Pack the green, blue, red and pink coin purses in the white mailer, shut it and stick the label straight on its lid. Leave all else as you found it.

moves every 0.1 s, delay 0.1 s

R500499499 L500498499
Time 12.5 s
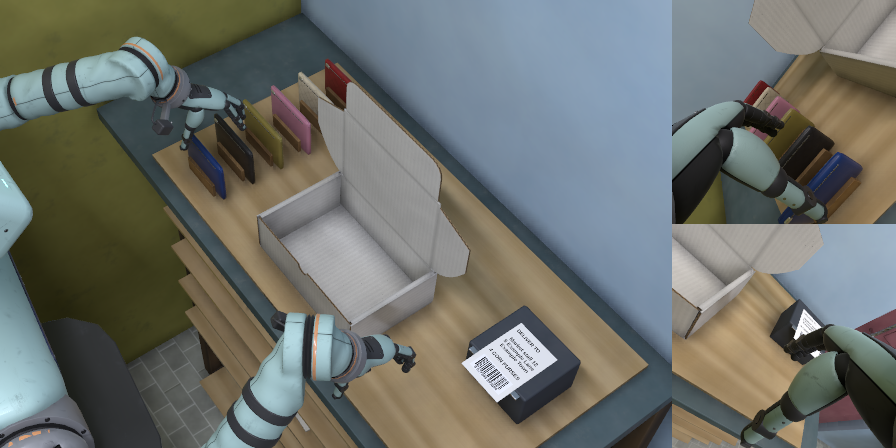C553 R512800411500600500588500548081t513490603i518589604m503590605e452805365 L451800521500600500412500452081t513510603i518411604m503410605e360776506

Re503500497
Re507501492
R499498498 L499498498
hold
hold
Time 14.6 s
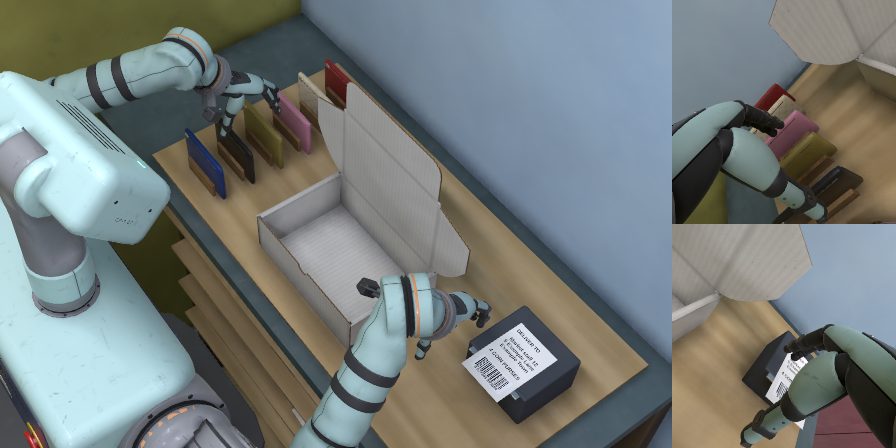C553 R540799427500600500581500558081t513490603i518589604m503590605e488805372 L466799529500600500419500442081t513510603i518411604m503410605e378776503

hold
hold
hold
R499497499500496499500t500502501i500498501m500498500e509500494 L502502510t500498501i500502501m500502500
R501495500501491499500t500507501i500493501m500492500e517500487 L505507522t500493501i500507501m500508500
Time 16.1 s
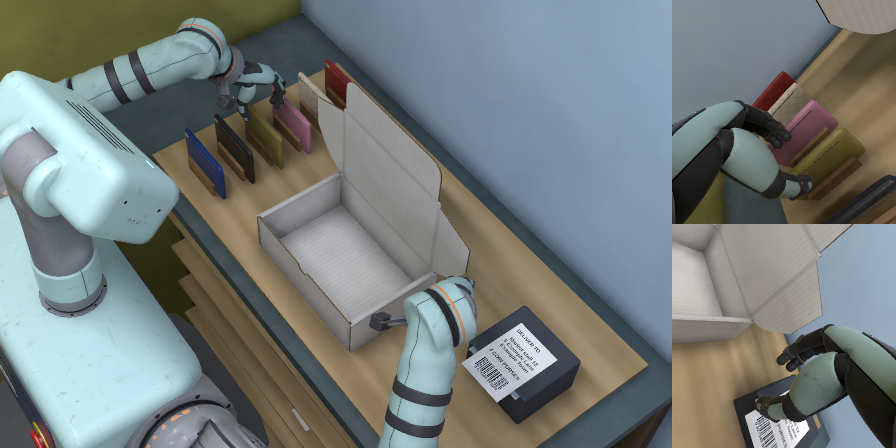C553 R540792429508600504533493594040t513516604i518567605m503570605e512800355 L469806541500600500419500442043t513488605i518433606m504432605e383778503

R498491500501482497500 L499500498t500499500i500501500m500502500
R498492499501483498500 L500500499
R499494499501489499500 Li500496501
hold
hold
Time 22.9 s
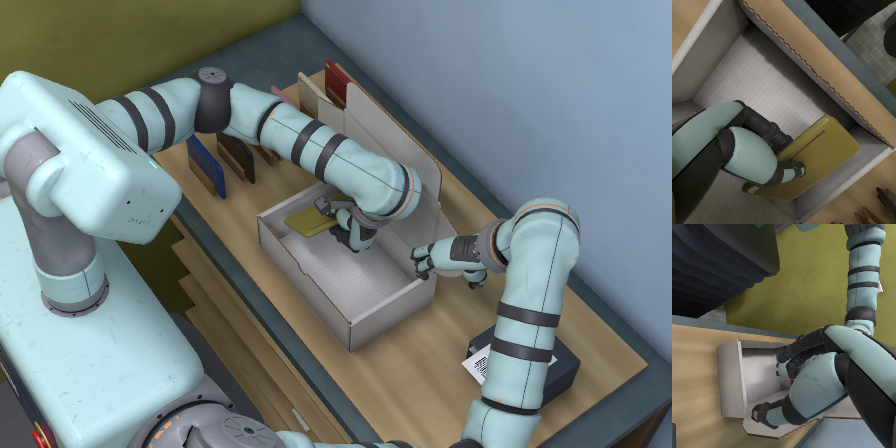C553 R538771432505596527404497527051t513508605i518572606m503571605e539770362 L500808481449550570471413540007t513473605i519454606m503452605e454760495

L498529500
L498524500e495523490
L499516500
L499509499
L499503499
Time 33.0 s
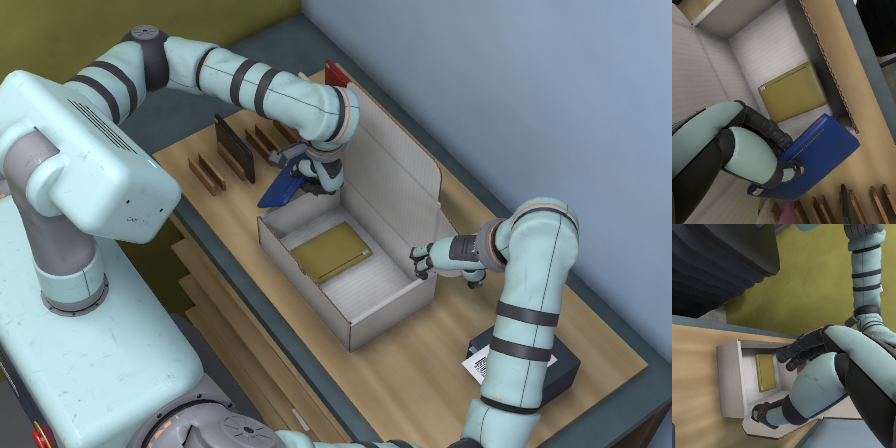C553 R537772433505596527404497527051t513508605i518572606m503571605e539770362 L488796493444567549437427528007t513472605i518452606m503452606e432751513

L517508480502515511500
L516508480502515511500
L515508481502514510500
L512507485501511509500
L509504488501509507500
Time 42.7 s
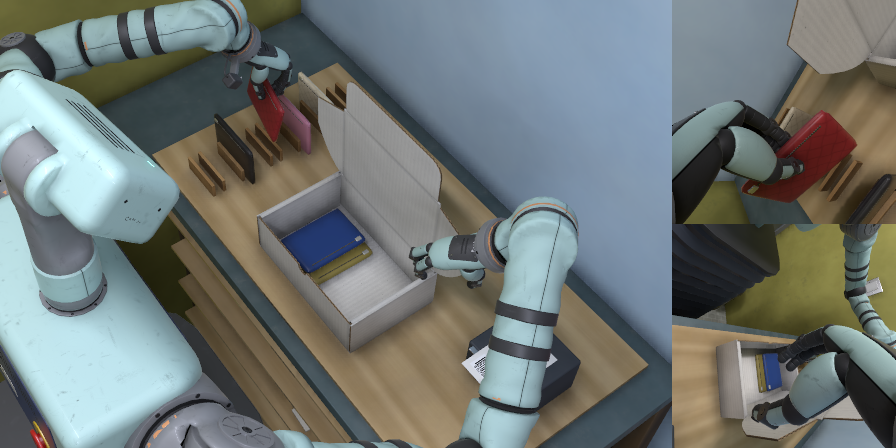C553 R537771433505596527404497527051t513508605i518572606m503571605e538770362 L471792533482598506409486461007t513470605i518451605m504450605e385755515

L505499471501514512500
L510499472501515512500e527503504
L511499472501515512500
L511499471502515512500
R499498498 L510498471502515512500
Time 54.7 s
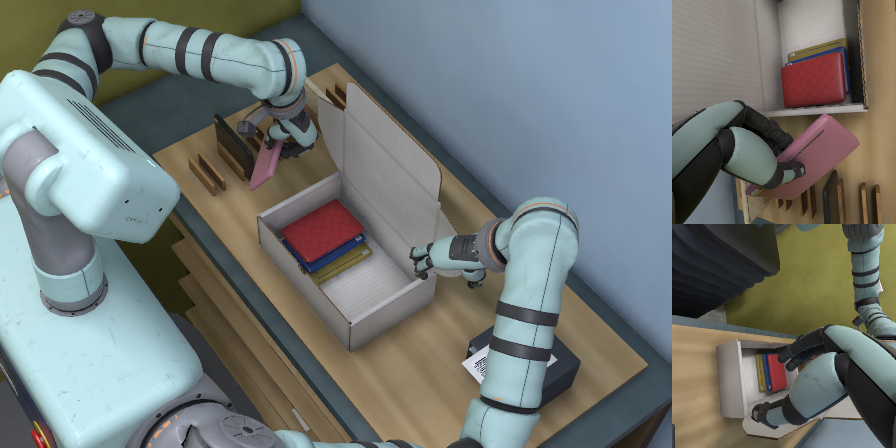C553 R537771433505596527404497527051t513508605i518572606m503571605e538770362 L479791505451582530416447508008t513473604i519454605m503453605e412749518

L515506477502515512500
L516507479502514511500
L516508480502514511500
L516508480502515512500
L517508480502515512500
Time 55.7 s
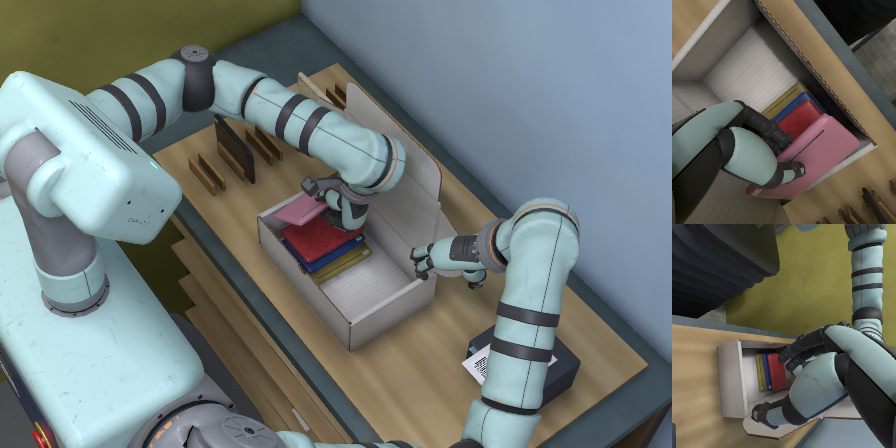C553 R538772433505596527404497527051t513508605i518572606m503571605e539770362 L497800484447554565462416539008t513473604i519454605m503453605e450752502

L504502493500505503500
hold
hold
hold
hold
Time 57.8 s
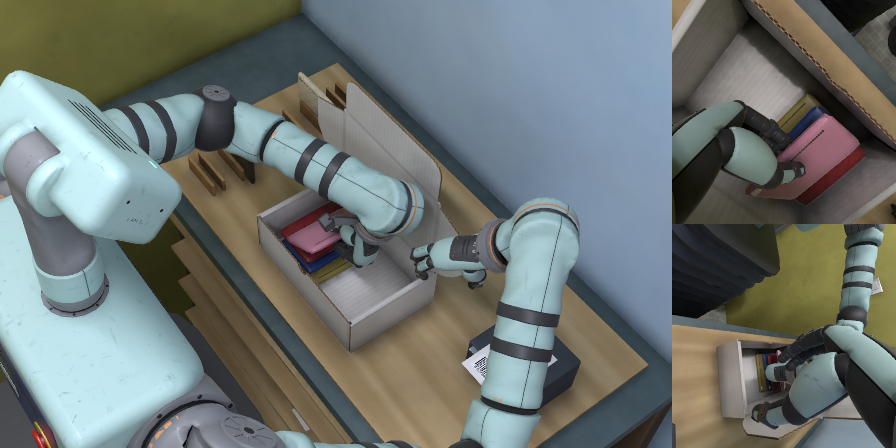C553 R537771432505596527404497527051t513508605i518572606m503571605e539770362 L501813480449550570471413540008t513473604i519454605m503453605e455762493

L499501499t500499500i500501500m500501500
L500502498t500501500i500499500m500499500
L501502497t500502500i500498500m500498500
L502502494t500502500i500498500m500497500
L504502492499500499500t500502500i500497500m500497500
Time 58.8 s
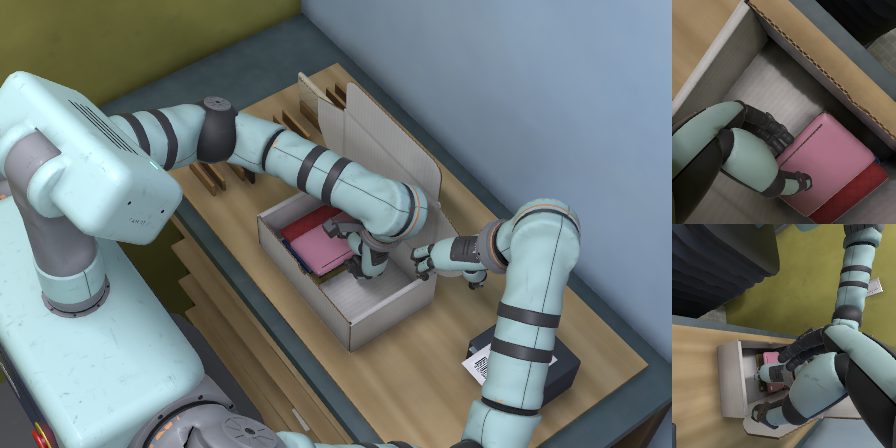C553 R538772432505596527404497527051t513508605i518572606m503571605e539770362 L505813474454560566466420549041t512488605i518435606m503435606e455765491

L487466513488508493500e476492526
L484465517487510493500e472493526
L484467520487511493500e471496523
L485469522488511493500
R499499500 L486472522488511493500
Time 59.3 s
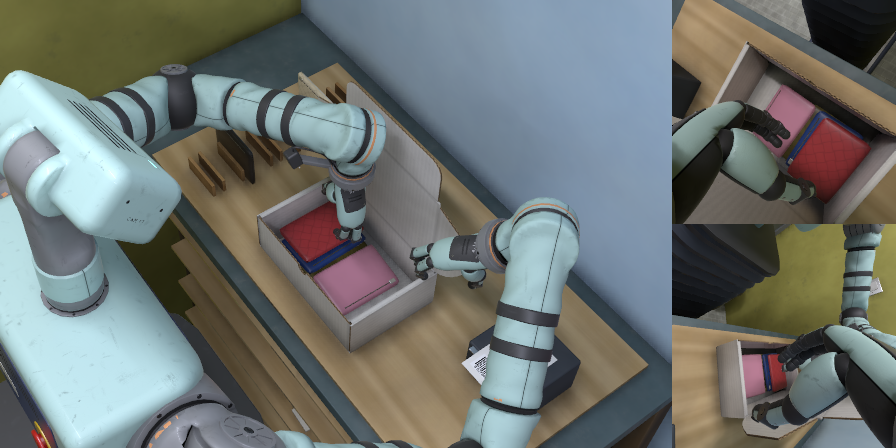C553 R537771433505596527404497527051t513508605i518572606m503571605e539770362 L498795483478581554467441574052t512493605i518428606m503429606e438762506

R500499503500499500500 L487473522487511493500
R501499508 L487473522487511493500
R502499515 L487473522488511493500
R502500520 L488475524488511493500
R503501523 L491478527487511492500e486501504
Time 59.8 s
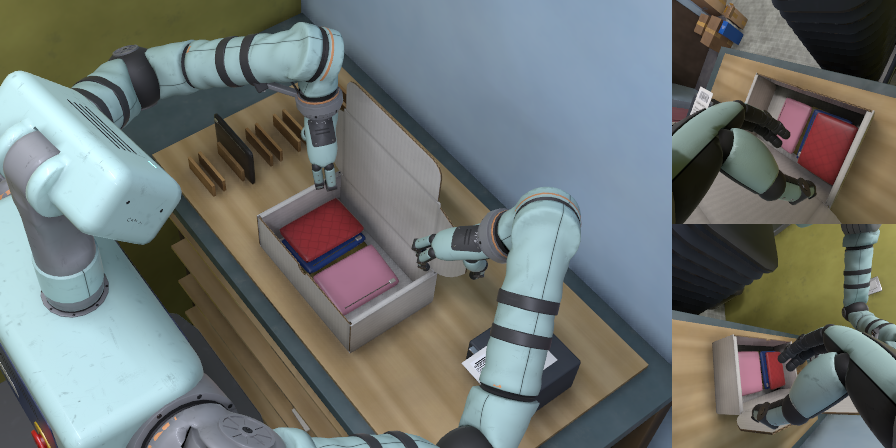C553 R538772438504596527404497526051t513508605i518572606m503571605e538769365 L493783494498593538477463590052t512493605i518428606m503429606e427760512

R504501525 L494481528487511492500
R504500525 L496483530488511493500
R504500523 L498485531488511493500
R503500518 L502487529488511493500
R501500513 L505491526489510493500
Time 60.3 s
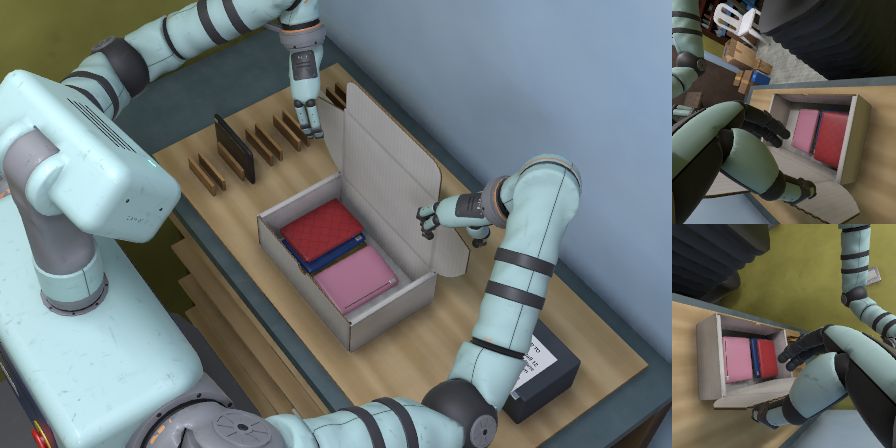C553 R541773451504596527403497526051t513508605i518572606m503571605e535766378 L491774510518598511494490599052t512493605i518428606m503429606e421758514

R501499507 L507495520491509493500
L508499512494507495500
R499498498501499500500 L506500505497503498500
hold
R499499498500500500500 L500498498501500500500
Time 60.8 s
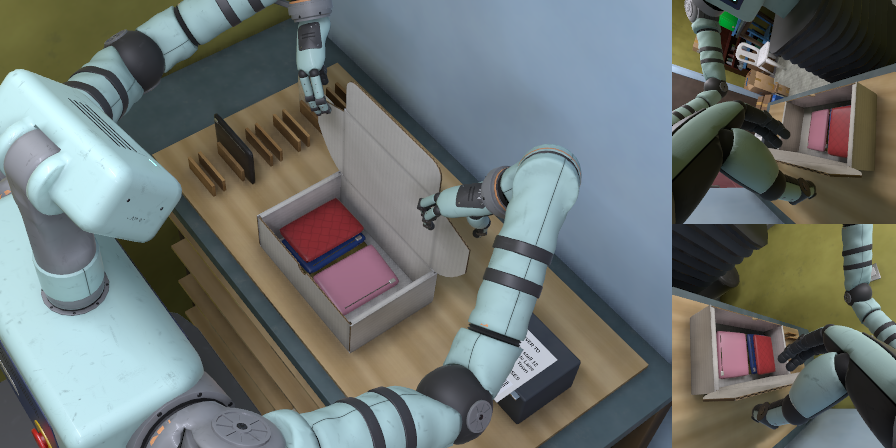C553 R541773455504596527403497525051t513508605i518572606m503571605e534764382 L495773518527596495505503600052t512493605i518428606m503429606e426754514

L499498498
hold
R500498498
R500498498
L500498498
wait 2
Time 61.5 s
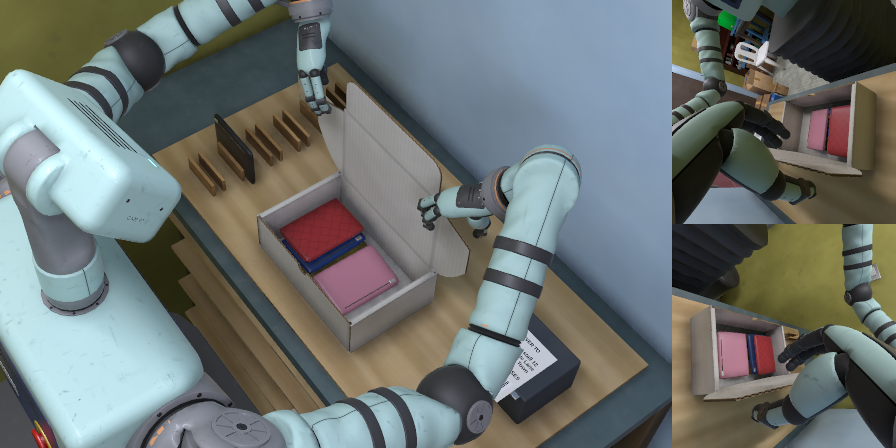C553 R541773454504596527403497526051t513508605i518572606m503571605e534764382 L495773518527596496506503600052t512493605i518428606m503429606e426754514

hold
L492499492500499499500
L486500484499497499500
L485505474498495499500
L489512467498493498500
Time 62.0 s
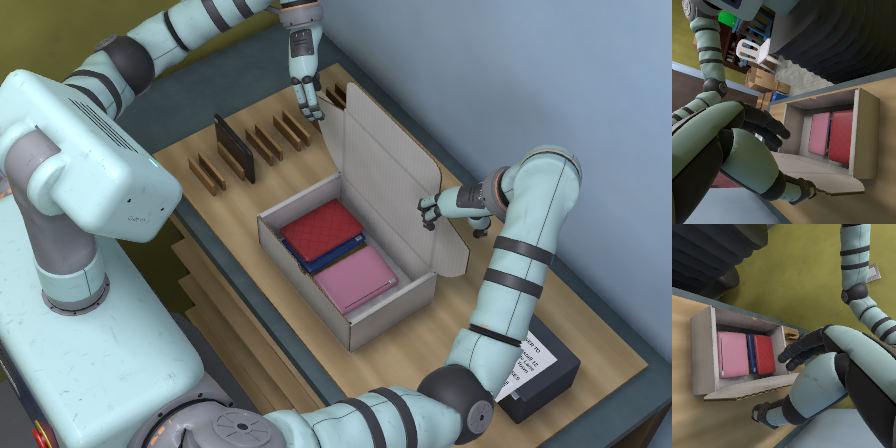C553 R541773454504596527403497526051t513508605i518572606m503571605e534764382 L491774511528596496501503600052t512493605i518428606m503429606e419760514

L498520461497492498500
L505528458496492498500
L509533460497492498500
L510536464497492499500
L510539468497493499500e503540469
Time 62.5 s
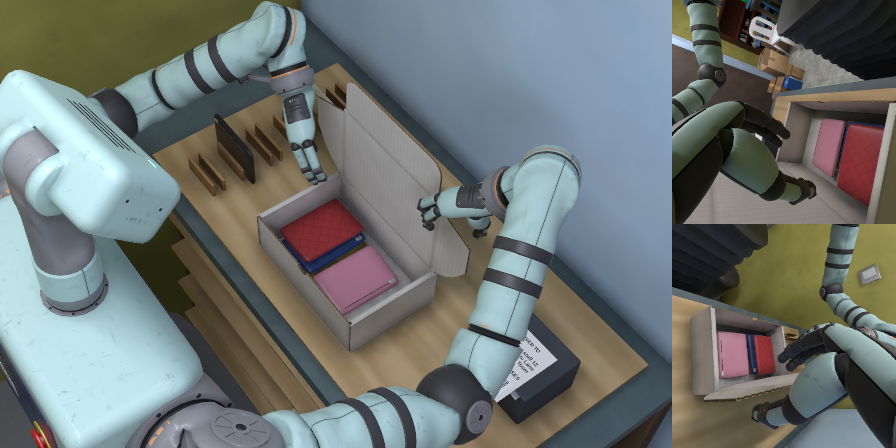C553 R541773454504596527403497526051t513508605i518572606m503571605e534764382 L493788493532595497487508599052t512493605i518428606m503429606e415776506

L510541471498494498500e503538465
L508541477499495499500e501532467
L506540483499497499500
L503535490
L501528495
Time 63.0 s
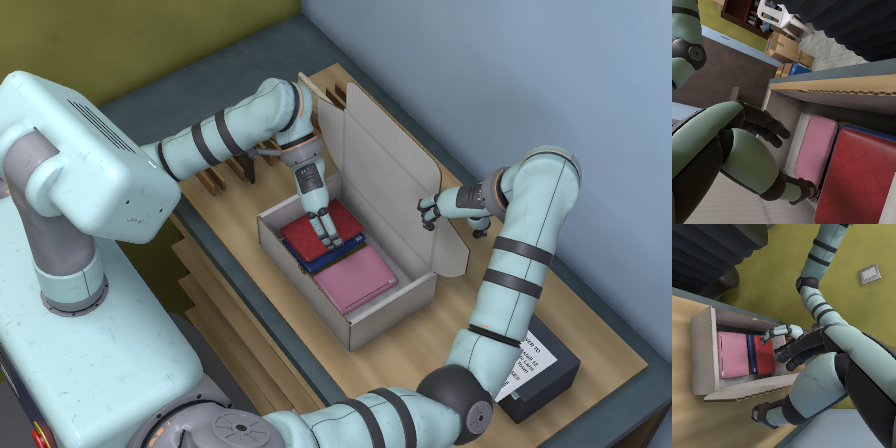C553 R541773454504596527403497526051t513508605i518572606m503571605e534764382 L498811481534594496479512597052t512493605i518428606m503429606e415795489

L501519498
L500510498
L501503496
L503502494t501500500
L506502492t502499500
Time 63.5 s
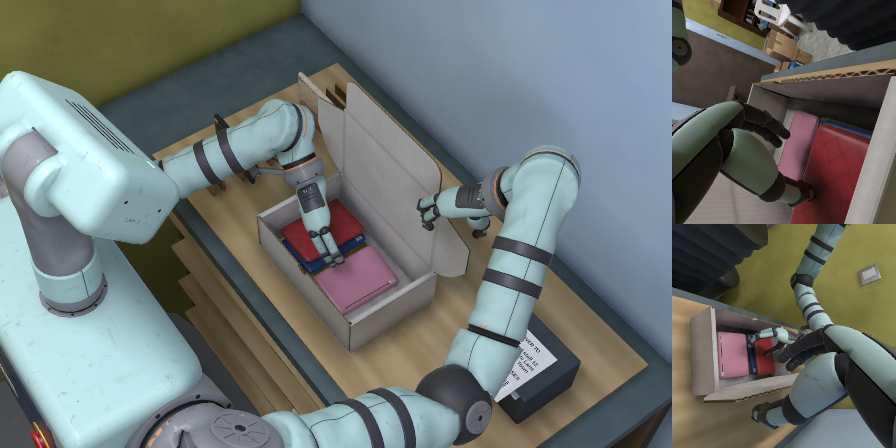C553 R541773454504596527403497525051t513508605i518572606m503571605e534764382 L499819479534594497479511597053t511494605i518428606m503429606e415798484

L507502491t503498500
L506501492t504497500e507503492
L504501493t505496500
L503501495499500500500t505495500
Lt506494500
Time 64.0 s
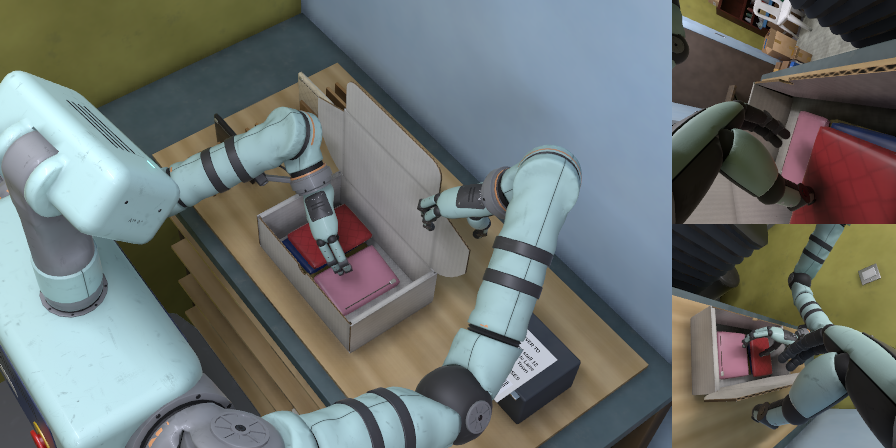C553 R541773454504596527403497526051t513508605i518572606m503571605e534764382 L502819476534594498479510597055t510496604i518428606m503429606e418799482

hold
Lt506494501
Lt506494501
L499500499t507494501
L499495499
L498487500
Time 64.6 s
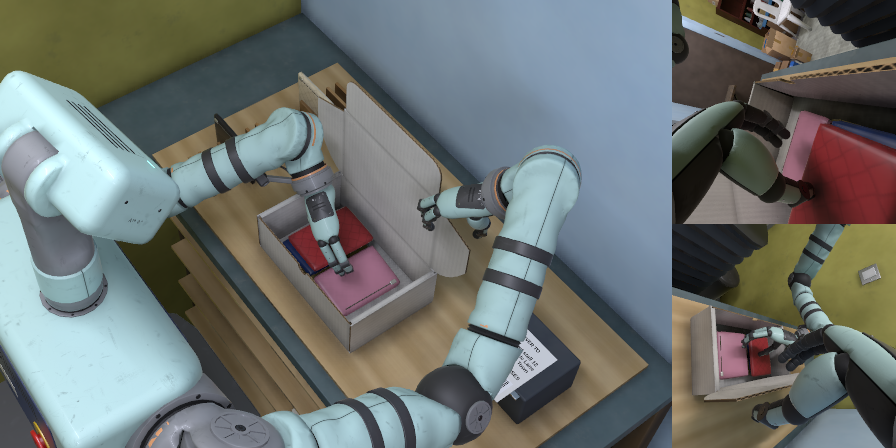C553 R541773454504596527403497526051t513508605i518572606m503571605e534764382 L502818476534594497479510597051t512492604i518428606m503429606e418799482

L497473503t502499500
L494461507t497503500
L491456514500502500500t496504500
L488455520501504501500e501473531
L486456527501505501500t498502500e500469532
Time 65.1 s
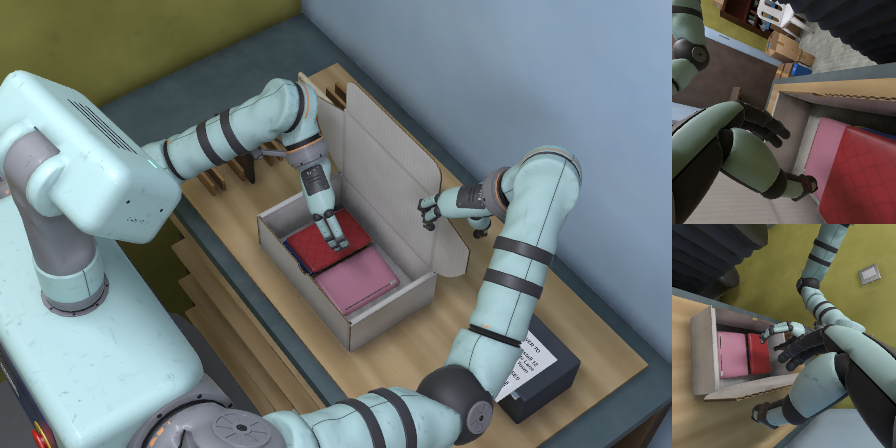C553 R541773454504596527403497526051t513508605i518572606m503571605e534764382 L499801481534594497480510598051t514491605i518428606m503429606e418789495

L485459532501506502500e498465532
L485462536502507502500
L486464538503508502500
L489467539503509502500
L493471540502509502500
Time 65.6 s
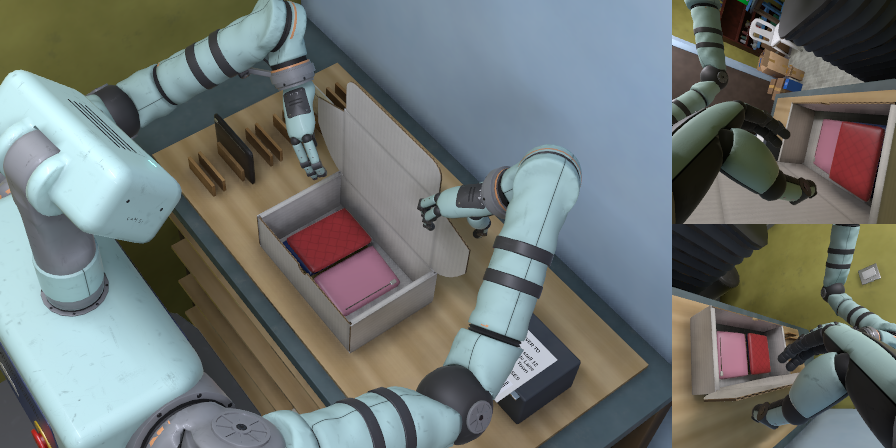C553 R541773454504596527403497526051t513508605i518572606m503571605e534764382 L492782498531595496491507599052t513493605i518428606m503429606e416773509

L501478536502508502500
L509486529503506501500
L513494520502504501500
L513499511
L508500504501501500500
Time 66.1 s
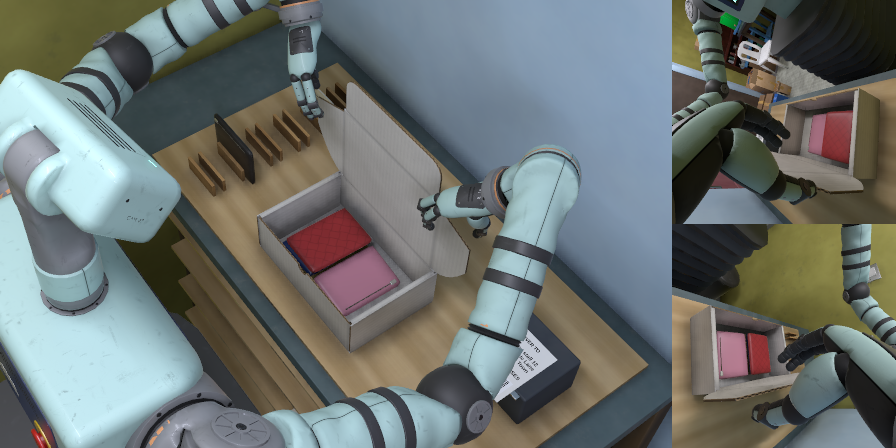C553 R541773454504596527403497526051t513508605i518572606m503571605e534764382 L494773517527596495505504600052t513493605i518428606m503429606e425754514

hold
hold
hold
R499504501 L502504497
R499509504 L505509495501500500500
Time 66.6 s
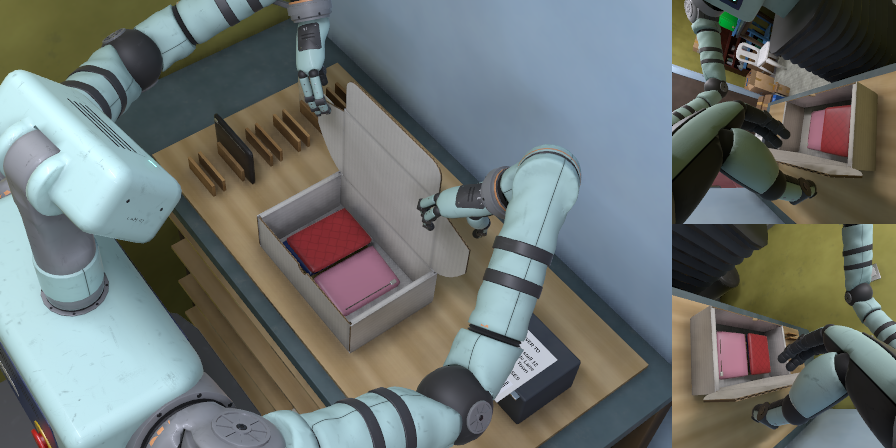C553 R541773454504596527403497526051t513508605i518572606m503571605e534765382 L495773517528596495506503600052t513493605i518428606m503429606e426755514

R498514506e489509510 L507514494
R497517507500501500500e488511510 L508516493501499500500e510515491
R497516507501503500500e492509504 L507516493500497500500
R497513505502505500500e496508498 L506513494499495499500
R497508502503509501500 L504508494498492498500
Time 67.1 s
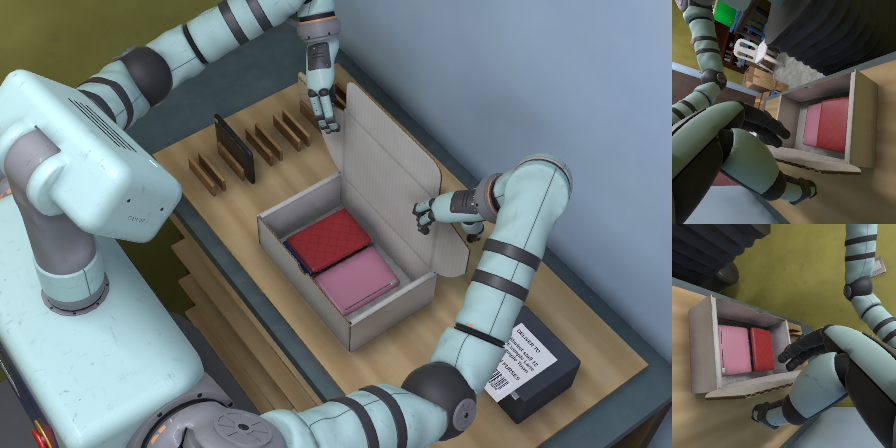C553 R540781458504596527404496527051t513508605i518572606m503571605e530769385 L499782515527596496504503600052t513493605i518428606m503429606e428761511

R498503500504513502500 L501503495497488497500
R497499499505515503500 L499500496496485496500
R497498499505516504500 L498498497495484496500
R497499498506517504500e493519487 L497499497494483496500
R497500497507516503500e494519483 L497500496494483495500
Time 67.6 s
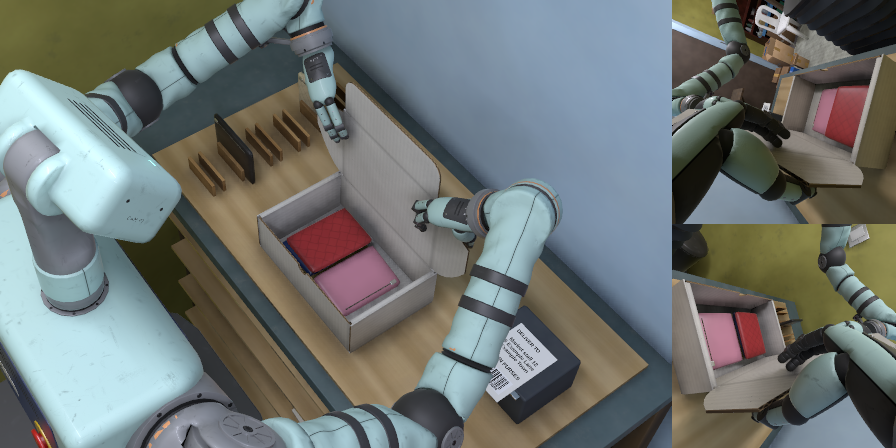C553 R539784460507594533415488552052t513507605i518572606m504571605e526780379 L500784514534594497478511597052t513493605i518428606m504429606e422772508

R496501496508516503500 L497500496495484494500
R495502496508516504500e489520483 L497501495494484494500
R495502497508516504500e489519482 L496502495494484493500m499500499
R496503497509516504500t502500500e485520484 L496503496494484492500
R496504497510515503500e482521484 L497504496494485492500
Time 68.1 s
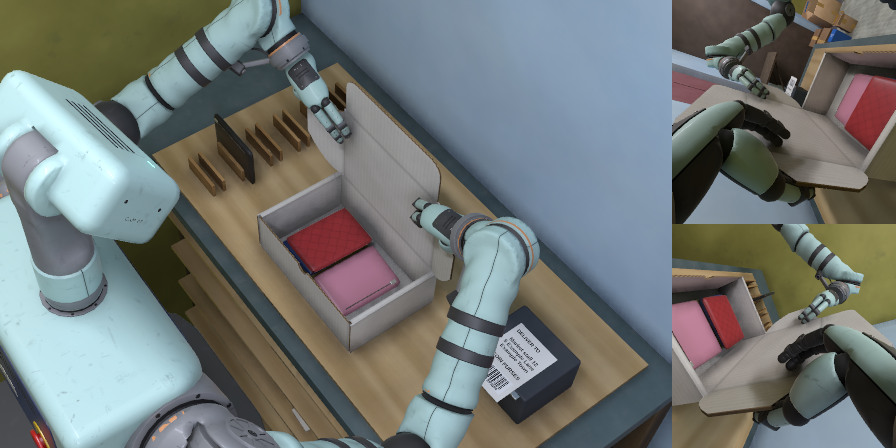C553 R537785459513590542433476570052t511507604i518572606m504572605e522788371 L499785512544590499454523586052t511493605i518428606m504428606e414781503

R496505497510515503500m498499500e482520483 L497504496494485491500t502499500i500499500
R496506497511515503500t503500500e482519482 L498505496494485490500t502494500i500502500m499503500
R496505498511515503500m498498500e481518482 L498505496493485490500t502488499i500505499m499505500e494527470
R496505498511514503500e480516484 L498505495494486491500t502486499i500507499m500505500e496525468
R496505498511513502500e480515485 L498505495495487491500t501493500i500503500m500503500
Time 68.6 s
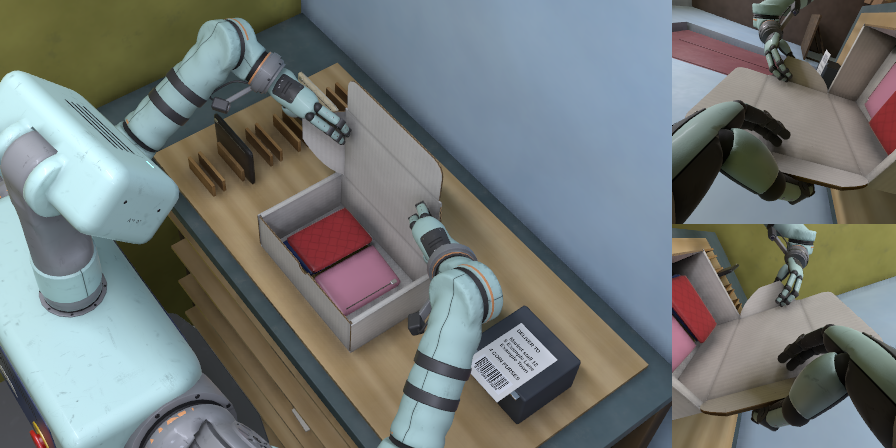C553 R535787458521582554457458580053t513506604i518572606m503572605e512798361 L497787511558581503438542566047t512489604i518430606m504429605e408795490

R497504498509512502500e484511487 L498504496495488492500t501495500i500504500m500505500
R498503498507509502500m500499500e489507489 L499502496496491494500t500499500i500503500m500505500
R499501499504505501500 L500501497498495497500
Lt501500500m500503500
Rt501501501 L500499499t501501500
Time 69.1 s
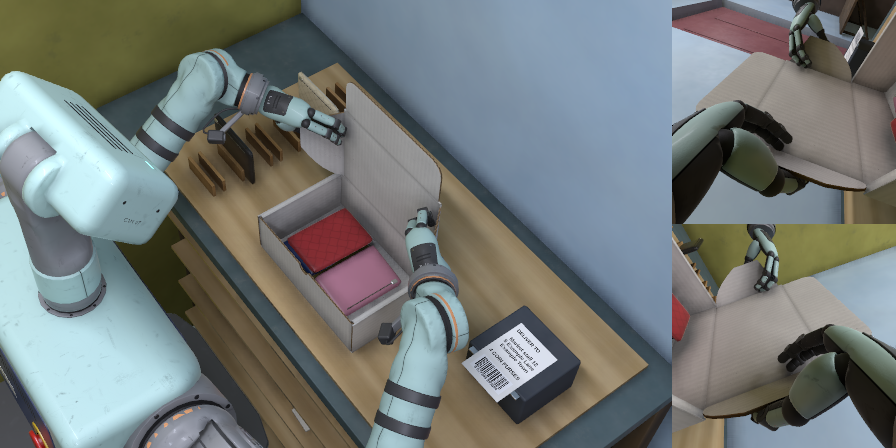C553 R534789458529574561473446579052t513506604i518572606m503571605e505804355 L497789510566574509433554551033t512481604i518436605m504435605e407803478

Lt501502500i500499500
Rt501501500i500498500m500497500 L500499499501500500500t501500500i500501500
R497501500499499498500t500499500i500496500m500495500 L499501497503501500500t502491498i500506499m500505499
R494503500497498496500t500498500m500495500 L498502495504502501500t503481496i500512498m500508499
R493504500496498494500i500496500m500495500 L498504493506503502500t503476493i500515497m500509498
R492504501495497493500i500495500m500495500 L498505491508503503500t503478493i500513497m500509498
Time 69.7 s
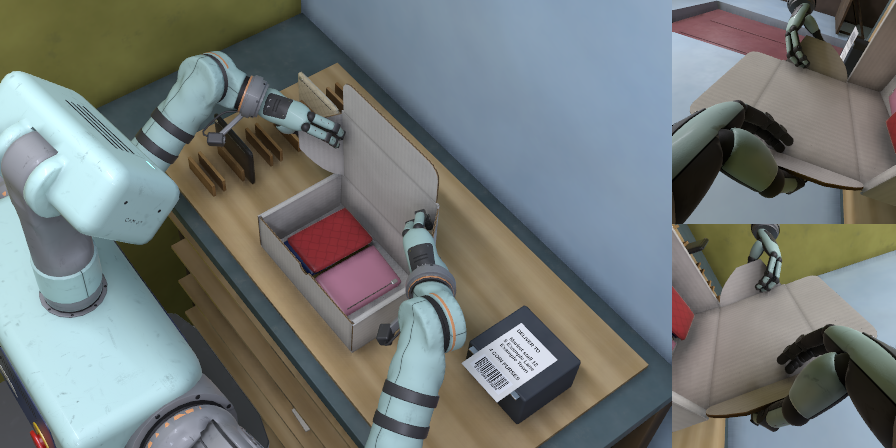C553 R533790458531575559469449580051t512504605i518568606m503566605e505803355 L496790509566575511433551554021t512476603i518444604m504440604e406804477

R490505500494496493500t501499500i500495500m500495500 L498505490509503503500t503482493i500510497m500510497
R491505499494496493500i500495500m500495500 L498504489510504503500t502487496i500507498m500510497
R491505499494496493500i500494500m500495500 L498504490509504504500i499506498m500511497
R492505500495497493500i500494500m500495500 L498505491508504504500t502490497i499506498
R493504501495497493500i500494500m500495500 L499505492508503503500t503489496i499508497m500508498
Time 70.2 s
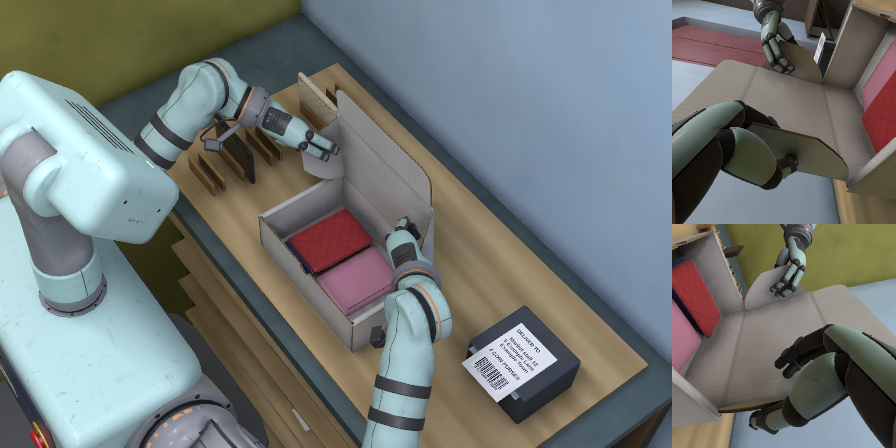C553 R528793458537576553457463583046t512502604i518561606m503559605e507802355 L495793504562576520435536566000t512463600i517454602m504449603e404804477

R494503502495497494500i500494500m500495500 L500505494507503502500t503488495i500509496
R496502502495497495500t500501500i500494500m500495500 L501505495506503503500i500510496
R496502501496497495500i500494500m500495500 L501506496507503503500i500511496m500506499e503501498
R496502501496497494500i500493500m500495500 L501506496507503503500m500505499
R496502501495498494500i500493500m500495500 L501506495506503503500i500512495
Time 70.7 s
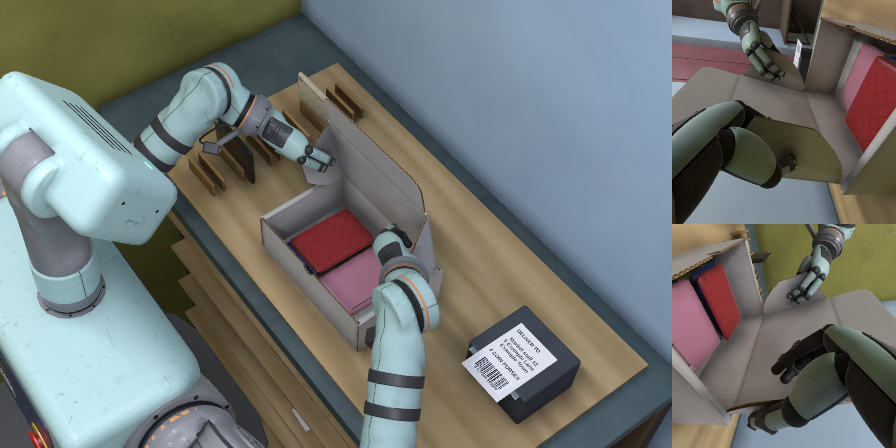C553 R526796458542576549450474583039t513501604i518553606m503552605e509801356 L495795502560576526437525573000t511463600i517453603m504452603e403804477

R497502502495498495500i500493499m500495500 L502507496506503503500
R497502502496498495500i500493499m500495500 L502507496506502503500
R497502501496497495500m500495500 L502507496506502503500
R497501501496498496500t500507500i500498499m500499499 L502506497505502502500
R498500501497499498500t500518500i499493497m500497498 L502505498504502502500
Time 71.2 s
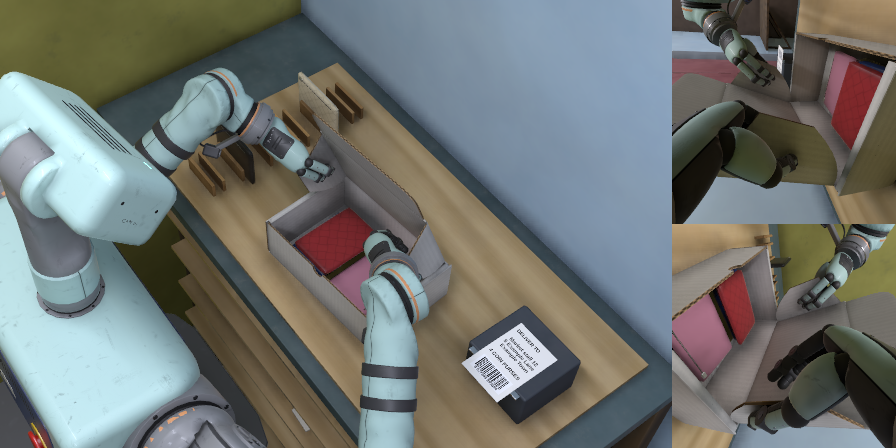C553 R524798459548575546444486582030t513501604i518543605m503545606e511800358 L494797500558575532439513578000t512463601i518453603m504453603e403804478

R499499500498499499500t501528497i499488493m501495496 Lt503488495i499513493m500502499
R500499500t501528496i499487493m501494496
R500499500t501524494i500490494m500493497
R499499500500500500500t501519494i499489495m500490498
hold
